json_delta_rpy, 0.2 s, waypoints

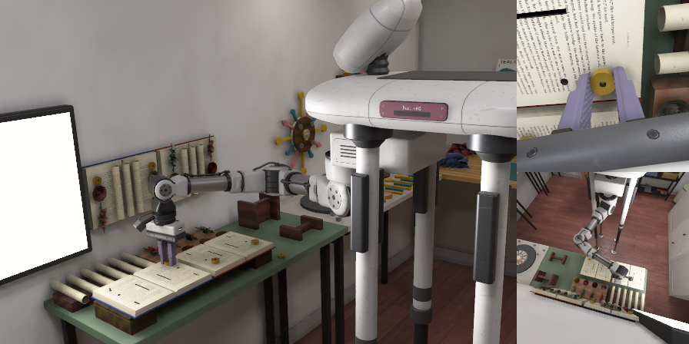R 741 205 84, 0 1 -100, 99 13 0, 23. Base. Camera -456 1153 723, 64 -73 -25, -76 -65 -5

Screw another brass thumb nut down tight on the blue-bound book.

{"arm": {"position": {"x": -0.1, "y": -0.7, "z": 0.6}, "rotation": {"roll": 0.0, "pitch": 0.0, "yaw": -12.6}, "grip": 0.16}, "base": {"forward": -0.5, "left": -0.3, "turn_left": 0.0}}
